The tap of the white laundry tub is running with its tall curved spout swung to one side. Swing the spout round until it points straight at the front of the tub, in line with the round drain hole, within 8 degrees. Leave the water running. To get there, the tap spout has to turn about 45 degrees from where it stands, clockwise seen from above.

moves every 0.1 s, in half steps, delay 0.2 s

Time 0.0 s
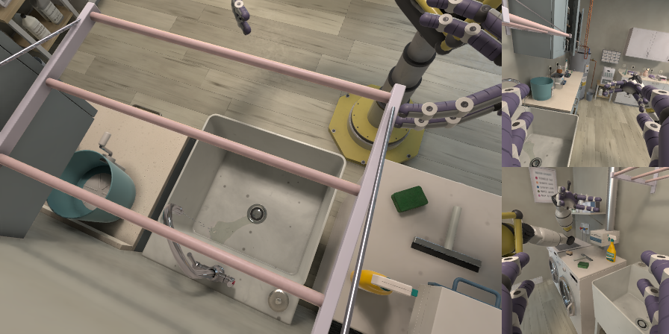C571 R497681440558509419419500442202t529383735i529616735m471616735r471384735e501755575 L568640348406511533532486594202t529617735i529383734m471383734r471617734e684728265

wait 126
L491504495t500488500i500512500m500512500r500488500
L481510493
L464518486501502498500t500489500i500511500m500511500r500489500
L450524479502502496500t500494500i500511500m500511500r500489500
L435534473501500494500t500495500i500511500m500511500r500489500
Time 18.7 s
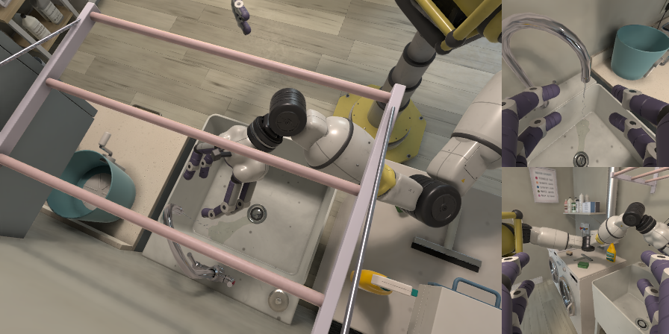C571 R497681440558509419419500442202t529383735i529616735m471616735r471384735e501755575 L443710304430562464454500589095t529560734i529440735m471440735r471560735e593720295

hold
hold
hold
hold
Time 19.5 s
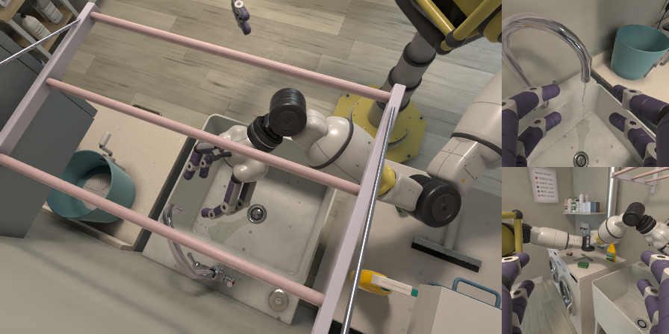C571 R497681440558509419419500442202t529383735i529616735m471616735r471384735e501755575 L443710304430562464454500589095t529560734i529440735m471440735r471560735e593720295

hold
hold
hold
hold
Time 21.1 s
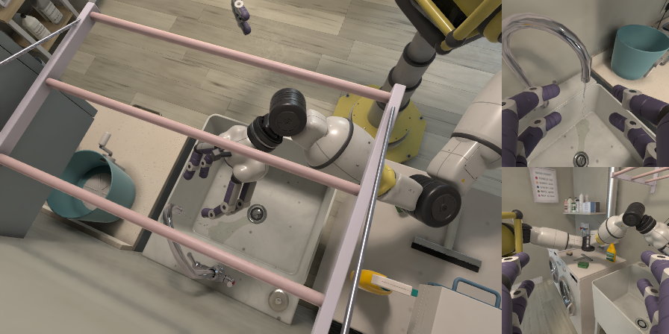C571 R497681440558509419419500442202t529383735i529616735m471616735r471384735e501755575 L442710304430562464454500589094t529560734i529440735m471440735r471560735e593720295

L454508476t500488500i500512500m500512500r500488500
L442510473t500488500i500512500m500512500r500488500e478478513
L441512470t500488500i500513500m500513500r500487500e484466505
L448510474t500488500i500513500m500513500r500487500
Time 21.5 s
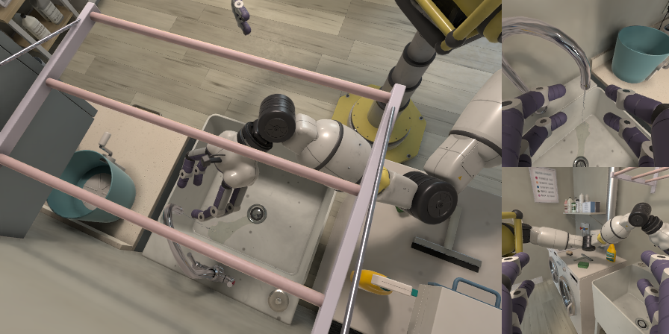C571 R497681440558509419419500442202t529383735i529616735m471616735r471384735e501755575 L435711300431562464454500589069t529547735i529452735m471452735r471548735e590719297

L464506479498500504500t500488500i500513500m500513500r500487500
L477504488t500488500i500513500m500513500r500487500
L490504493t500488500i500513500m500513500r500487500
Lt500488500i500513500m500513500r500487500
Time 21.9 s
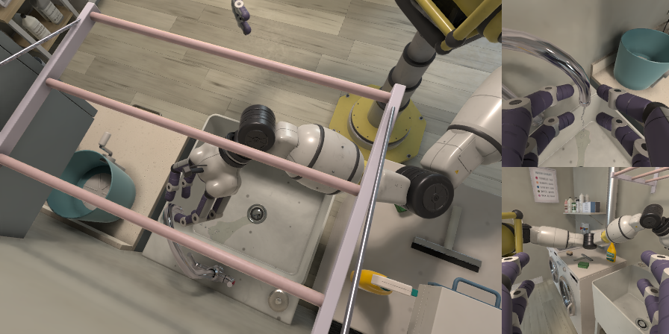C571 R497681440558509419419500442202t529383735i529616735m471616735r471384735e500755575 L425713295431562463453500588037t529531735i529468735m471468735r471532735e586713299

L508502502499502502500t500497499i500505498m500505498r500495498
L515502506500506500500t500492497i500512495m500512495r500489495
L530502507500510500500t500486493i500523489m500519491r500481491
L543500508500512500500t500483493i500528488m500522490r500478490
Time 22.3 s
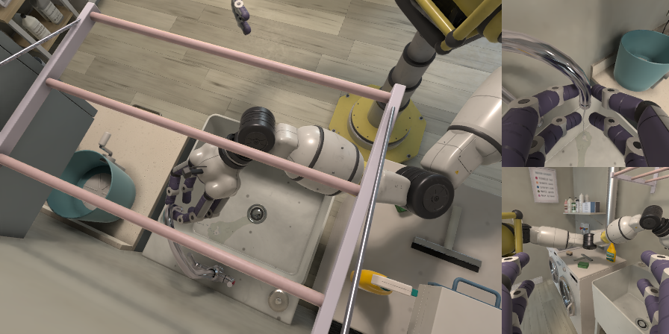C571 R497681440558509419419500442202t529383735i529616735m471616735r471384735e501755575 L426713295430561464455500589018t529521734i529477735m471482733r471518733e587714298

L552498509502516501500t500483493i500527488
L555498506503518499500t500482493i500529488m500516493r500484493
L559498503501518498500
L559498499501518498500
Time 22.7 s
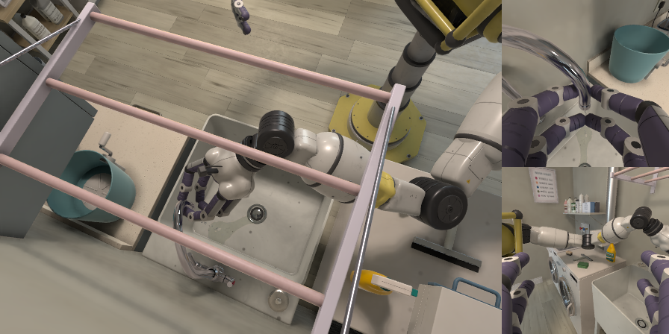C571 R497681440558509419418500442202t529383735i529616735m471616735r471384735e501755575 L434713297426561470463500593016t529519733i529478734m471490730r471510730e594717292

L558498496503518499500
L558498492503518499500
L557498489501516498500e559512467
L555498485501516498500
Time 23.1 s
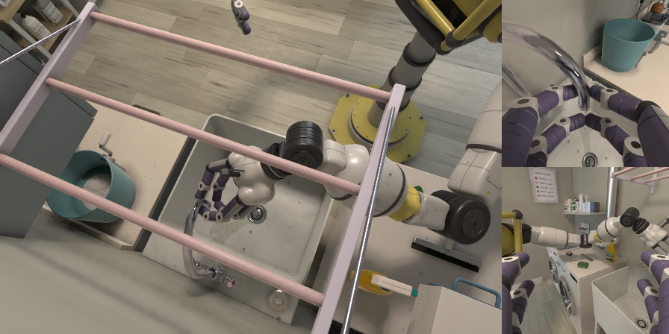C571 R497681440558509419418500442202t529383735i529616735m471616735r471384735e501755575 L448713297423561481477500597015t529518733i529478735m471490730r471510730e611720281

L550500485501516498500
L543500486501514498500t501485494i500531486
L530500490503510499500
L519500494
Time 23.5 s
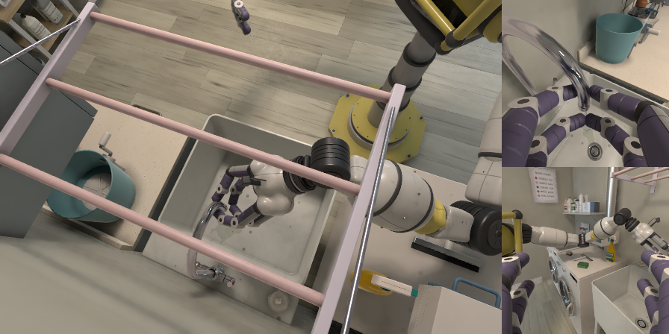C571 R497681440558509419418500442202t529383735i529616735m471616735r471384735e501755575 L459713293421561490488501599014t529517733i529477735m471490730r471510730e623721275

L512500499500502500500
hold
L500500504
hold
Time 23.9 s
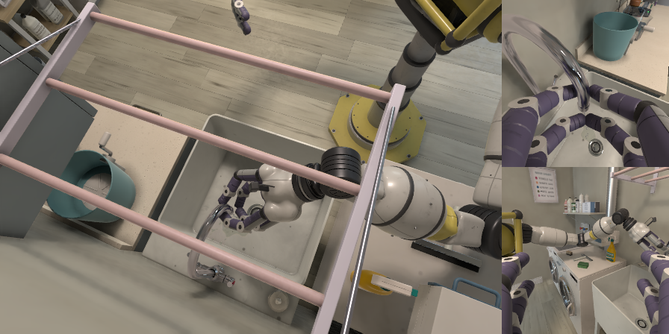C571 R497681440558509419419500442202t529383735i529616735m471616735r471384735e501755575 L461713292421561492490500600013t530516733i529478735m471490730r471510730e626722274

hold
hold
L502498505t500489495i500526489m500513494r500486494
L502496505t500495498i500511496m500506498r500494498
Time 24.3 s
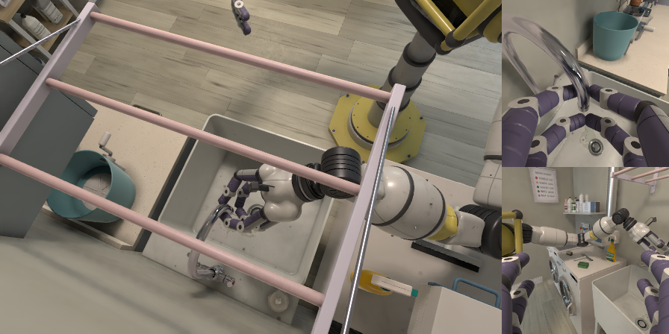C571 R497681440558509419419500442202t529383735i529616735m471616735r471384735e501755575 L461713292421561492490500600013t530516733i529478735m471490730r471510730e626722274

L502494505t500501500i500499500m500499500r500501500
L504492505t500503500i500498500m500497500r500503500
L505492503t500505500i500497500m500496500r500504500
L506492501t500515501i500489499m500483502r500516502
